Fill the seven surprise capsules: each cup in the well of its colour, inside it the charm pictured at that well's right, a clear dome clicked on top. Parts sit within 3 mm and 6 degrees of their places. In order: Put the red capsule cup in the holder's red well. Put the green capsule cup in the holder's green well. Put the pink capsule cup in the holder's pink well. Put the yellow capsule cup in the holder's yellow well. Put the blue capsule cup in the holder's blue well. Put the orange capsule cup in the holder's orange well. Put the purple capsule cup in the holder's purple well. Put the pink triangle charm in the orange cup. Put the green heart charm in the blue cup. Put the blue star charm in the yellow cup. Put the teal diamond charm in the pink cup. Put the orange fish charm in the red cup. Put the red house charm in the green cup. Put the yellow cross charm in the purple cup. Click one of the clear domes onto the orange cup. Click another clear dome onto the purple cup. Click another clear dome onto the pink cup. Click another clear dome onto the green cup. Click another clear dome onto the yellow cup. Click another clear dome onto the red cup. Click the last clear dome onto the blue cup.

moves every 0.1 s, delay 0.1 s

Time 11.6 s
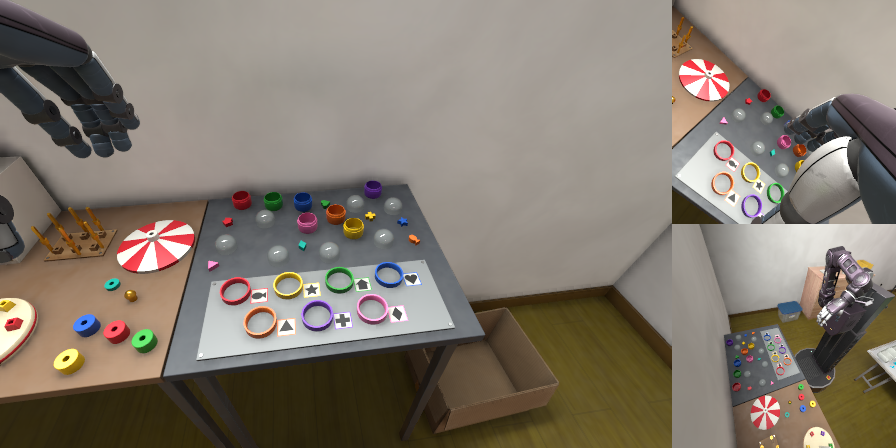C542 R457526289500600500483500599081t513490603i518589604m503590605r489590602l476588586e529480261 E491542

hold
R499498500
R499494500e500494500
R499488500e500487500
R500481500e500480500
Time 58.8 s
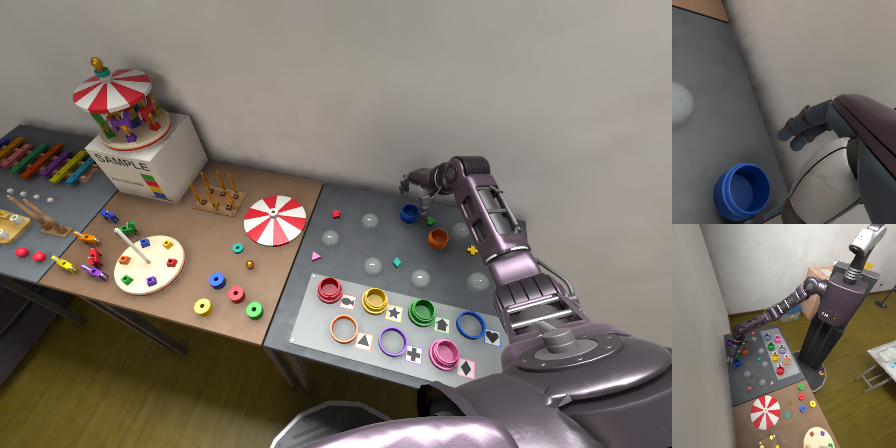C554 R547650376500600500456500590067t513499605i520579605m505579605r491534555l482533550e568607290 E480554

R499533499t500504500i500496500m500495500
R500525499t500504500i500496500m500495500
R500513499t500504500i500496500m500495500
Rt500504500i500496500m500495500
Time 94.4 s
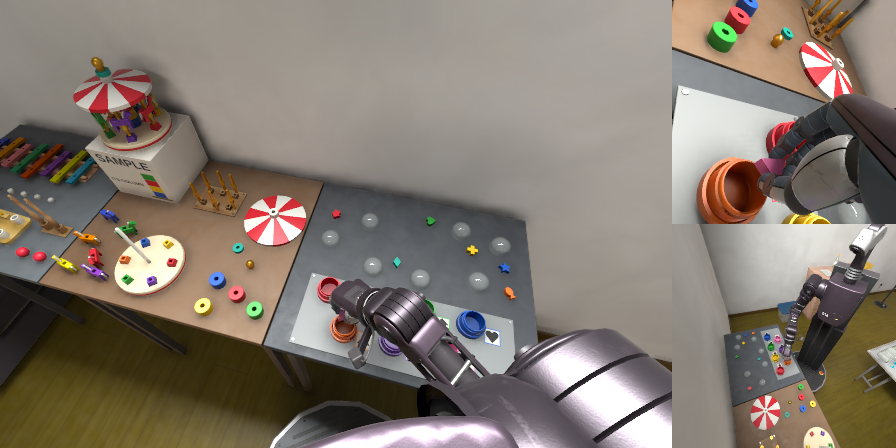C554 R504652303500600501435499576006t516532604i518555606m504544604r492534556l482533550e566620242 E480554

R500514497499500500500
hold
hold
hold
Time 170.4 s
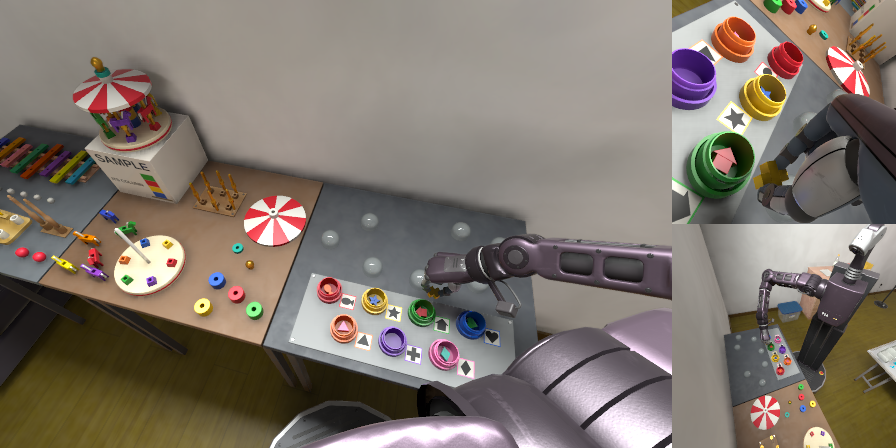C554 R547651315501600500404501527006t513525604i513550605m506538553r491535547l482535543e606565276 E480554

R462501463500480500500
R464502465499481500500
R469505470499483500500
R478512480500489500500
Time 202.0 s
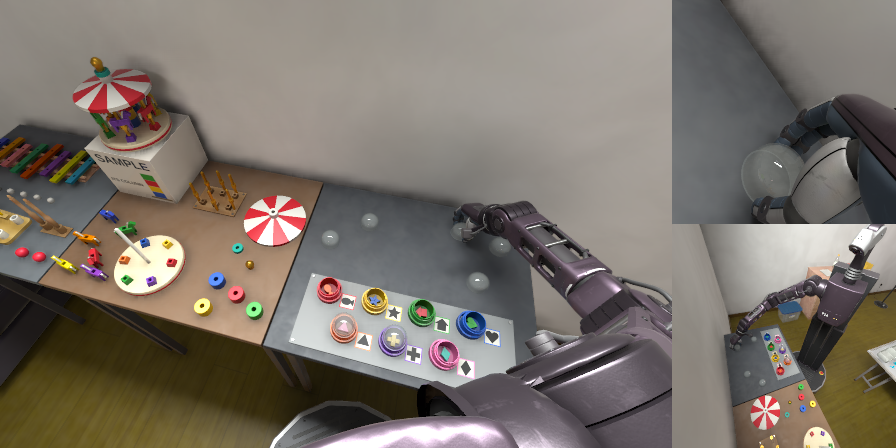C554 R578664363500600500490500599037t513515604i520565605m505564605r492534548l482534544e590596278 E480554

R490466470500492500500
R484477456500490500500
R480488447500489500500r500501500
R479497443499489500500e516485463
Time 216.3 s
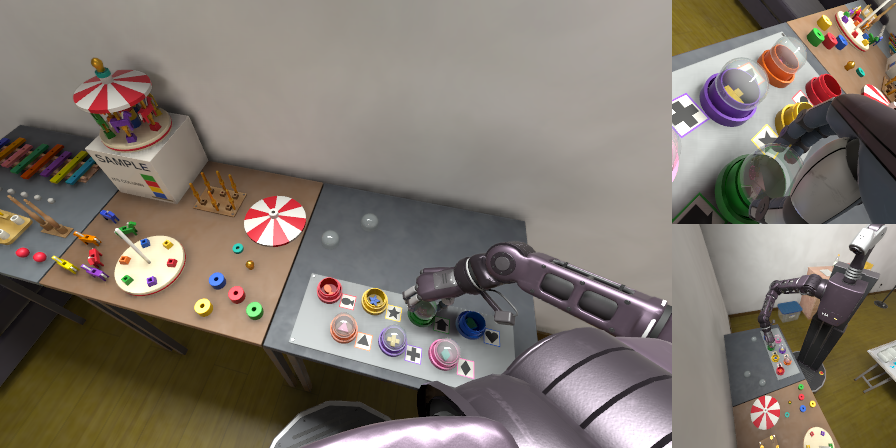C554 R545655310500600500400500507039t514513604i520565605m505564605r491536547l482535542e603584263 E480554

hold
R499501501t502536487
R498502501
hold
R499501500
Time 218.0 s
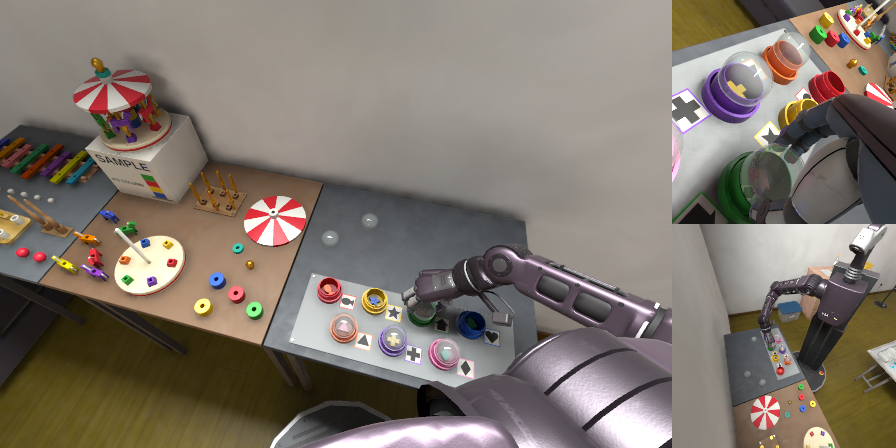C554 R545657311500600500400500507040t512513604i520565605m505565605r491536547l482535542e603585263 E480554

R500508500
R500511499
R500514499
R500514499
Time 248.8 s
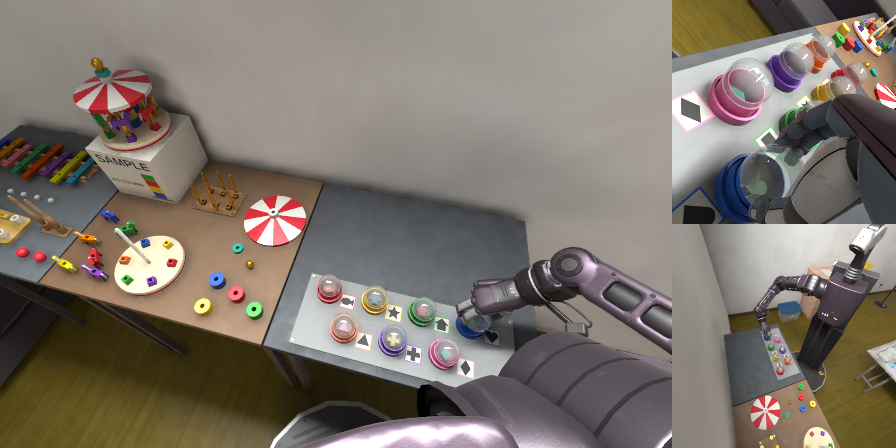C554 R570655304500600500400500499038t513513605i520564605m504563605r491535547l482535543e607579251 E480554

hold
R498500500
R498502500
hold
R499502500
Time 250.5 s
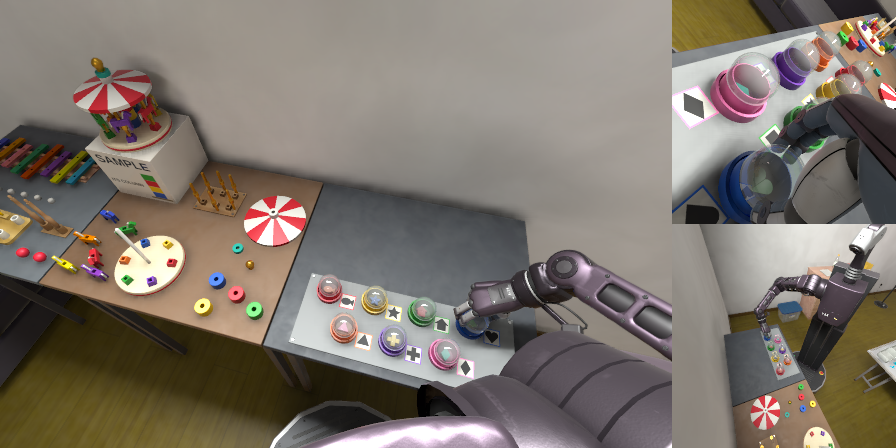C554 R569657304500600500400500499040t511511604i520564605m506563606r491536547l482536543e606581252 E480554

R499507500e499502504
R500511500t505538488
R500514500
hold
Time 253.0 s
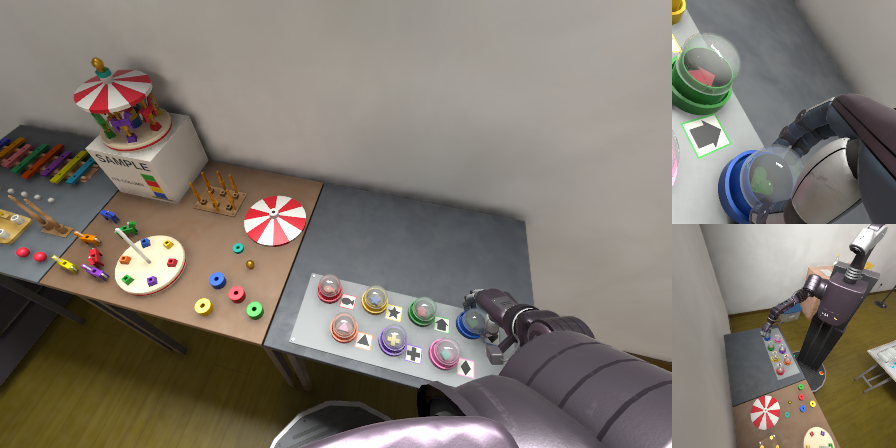C554 R570658305500600500479500598040t511511604i520564605m505563605r491536547l482536543e582602218 E480554

R499500500t500498500i500502500m500502500
Rt500496500i500504500m500504500
Rt500491500i500510500m500510500r500500501l500500501
Rt501487500i500516500m500516500r500500503l500498504
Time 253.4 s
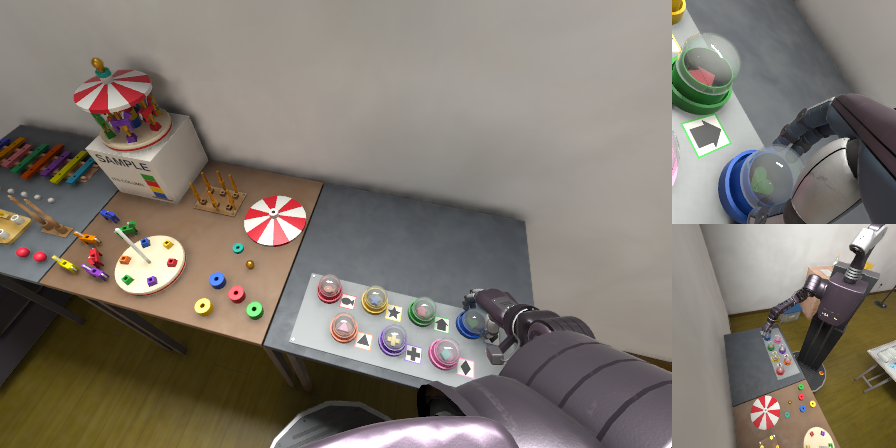C554 R570658305500600500479500598047t512507604i520568605m505567605r491536547l482536543e582602217 E480554

R499492501t501492500i500510500m500511500r500498505l500499503
R499479501t501498500r500499503l501498504
R502467504r500499504l501499503e510492501
R508461510r500499503
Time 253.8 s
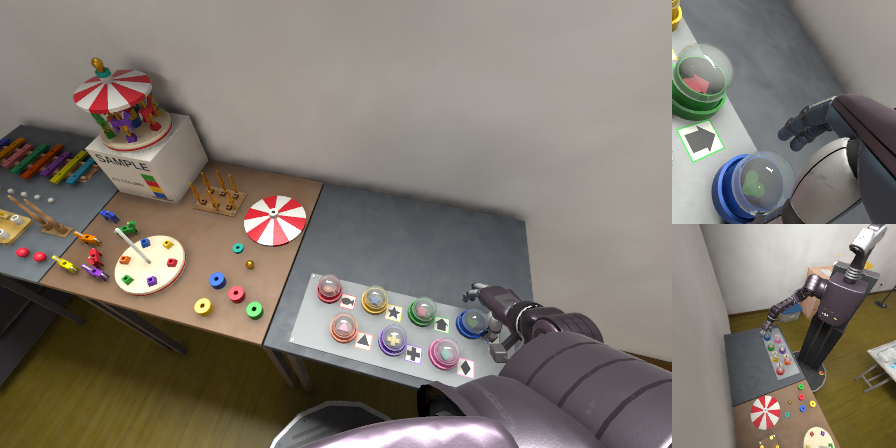C554 R570653305500600500479500598069t512498604i520580606m505579605r492535552l482533547e583601217 E480554

R516463519r500499503
R523470528l500500501
R528477534l500500501
R529481535
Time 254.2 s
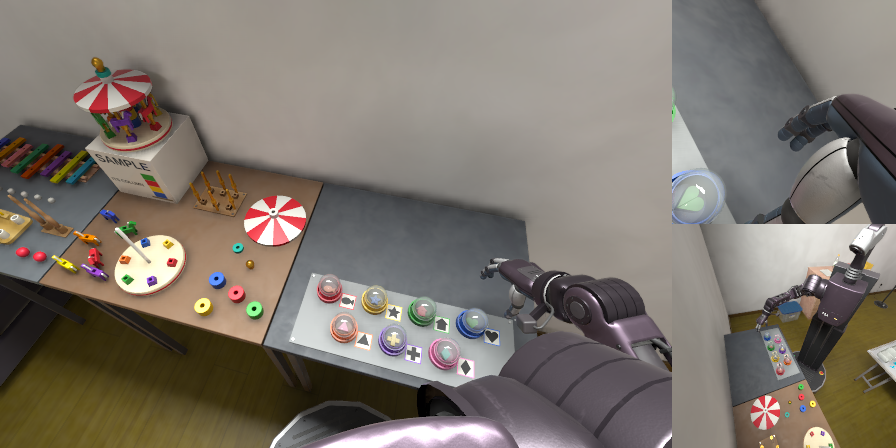C554 R577639313500600500479500598068t513499604i520579606m505579605r492534555l482533549e591596223 E480554

R526485532
R522487527
R516491519
hold
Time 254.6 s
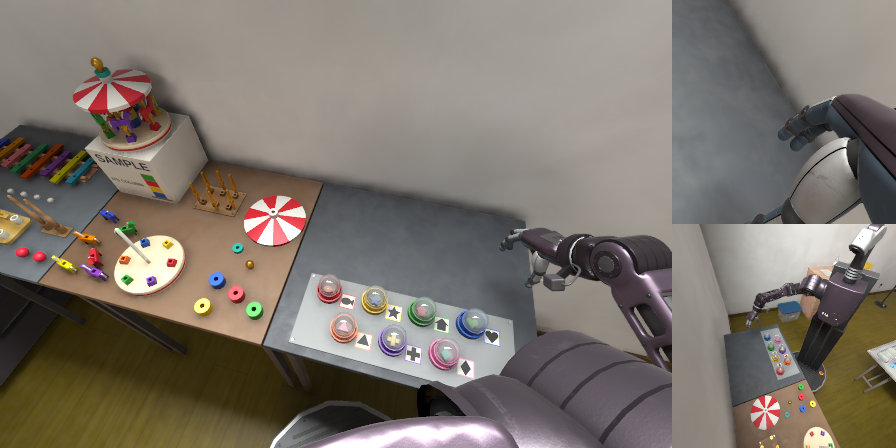C554 R587634325500600500479500598068t513499604i520579606m505579605r492534555l482533550e598592235 E480554

hold
hold
R499500500
hold
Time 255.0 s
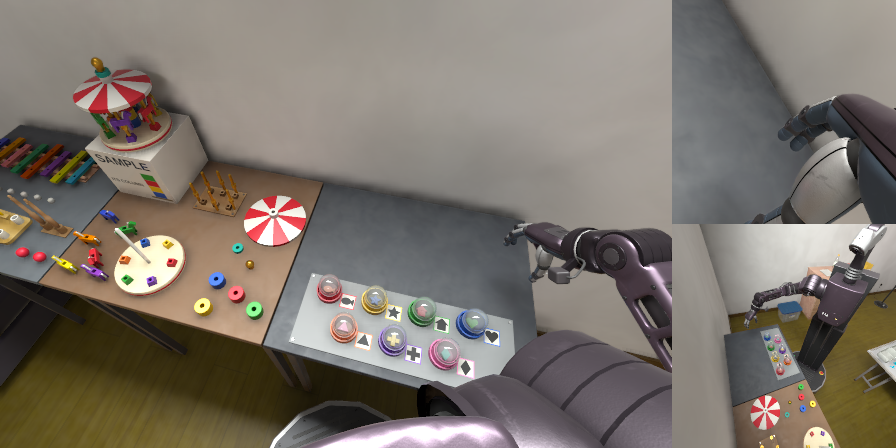C554 R588633326500600500479500598068t513499604i520579606m505579605r492534555l482533550e599591237 E480554

hold
hold
hold
hold
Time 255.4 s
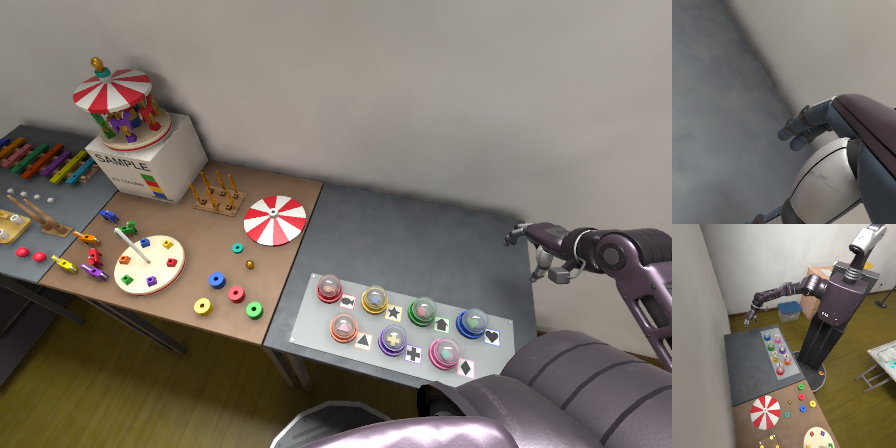C554 R588633326500600500479500598068t513499604i520579606m505579605r492534555l482533550e599591237 E480554

hold
hold
hold
hold
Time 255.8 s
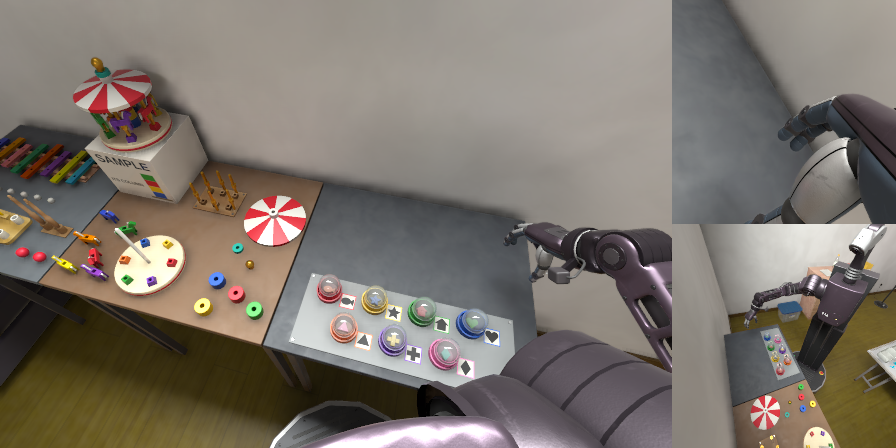C554 R588633326500600500479500598068t513499604i520579606m505579605r492534555l482533550e599591237 E480554

done
